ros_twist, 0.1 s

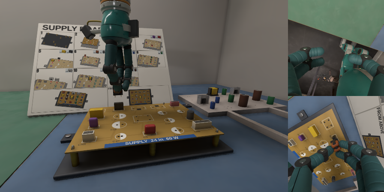R 493 -22 93, 0 0 -100, 92 -39 0, 5, tips 0 -13 145, 12 14 147, -12 6 146. L 272 326 202, 0 1 -100, 28 -96 -1, 43, tips 0 31 130, 12 -29 130, -12 -29 131. Base. Head -11 15. Camera 186 -18 148, 95 -19 -26, -19 -98 0

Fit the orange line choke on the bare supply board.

right_twist: {linear: {x: -0.004, y: 0.142, z: -0.057}, angular: {x: 0.00, y: 0.00, z: 0.00}}
right_gripper: {position: 0.000}
right_thumb: {thumb_x: 0.000, thumb_y: 0.000, thumb_z: 0.000}
right_index: {index_x: 0.000, index_y: 0.000, index_z: 0.000}
right_middle: {middle_x: 0.000, middle_y: 0.000, middle_z: 0.000}
left_twist: {linear: {x: 0.000, y: 0.000, z: 0.000}, angular: {x: 0.00, y: 0.00, z: 0.00}}
left_gripper: {position: 0.043}
left_thumb: {thumb_x: 0.000, thumb_y: 0.000, thumb_z: 0.000}
left_index: {index_x: 0.000, index_y: 0.000, index_z: 0.000}
left_middle: {middle_x: 0.000, middle_y: 0.000, middle_z: 0.000}
cmd_vel: {linear: {x: 0.000, y: 0.000}, angular: {z: 0.00}}
head: {pan: 0.00, tilt: 0.00}
